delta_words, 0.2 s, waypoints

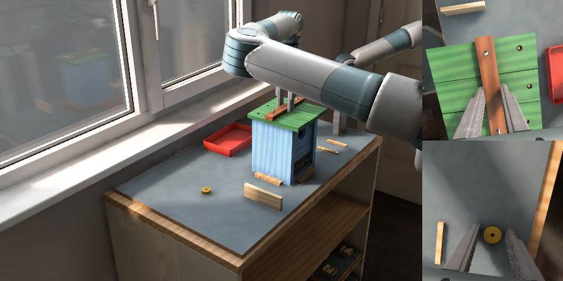R 463 786 1590, 0 100 0, 64 0 77, 45. L 211 569 1333, 0 100 0, -76 0 65, 27. Base. Camera 816, -2 45 89, 100 4 0

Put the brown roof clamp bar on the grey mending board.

R right 0 L up 20 close 11 B500500500
